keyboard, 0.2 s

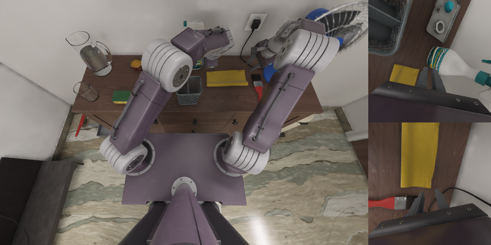R 376 574 567, -1 94 35, -38 -33 86, 33. L 99 526 549, -10 84 54, -16 -55 82, 14. Camera 656, 0 93 36, 100 0 0

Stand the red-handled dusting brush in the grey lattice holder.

R> d7 r6 s22 q8 l3 z6 L> a31 r29 s17 q4
